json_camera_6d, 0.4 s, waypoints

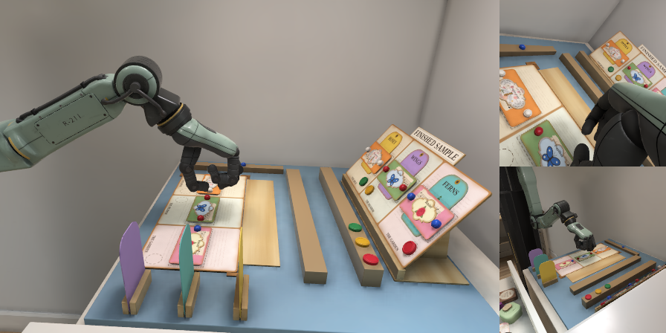R -74 51 694, 1 94 34, 94 -12 31, 7, tips 22 37 128, 24 74 131, 8 52 89, -13 48 79. Camera 378, 4 -93 -37
{"arm": {"position": [-0.074, 0.051, 0.694], "rotation": [-0.335, -0.321, 0.886, 0.942, -0.119, 0.313], "gripper": 0.007, "thumb": [0.022, 0.037, 0.128], "index": [0.024, 0.074, 0.131], "middle": [0.008, 0.052, 0.089], "ring": [-0.013, 0.048, 0.079]}}

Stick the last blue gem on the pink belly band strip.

{"arm": {"position": [-0.030, -0.005, 0.839], "rotation": [-0.382, -0.199, 0.903, 0.923, -0.140, 0.359], "gripper": 0.007, "thumb": [0.022, 0.037, 0.128], "index": [0.023, 0.074, 0.131], "middle": [0.008, 0.052, 0.089], "ring": [-0.013, 0.048, 0.080]}}
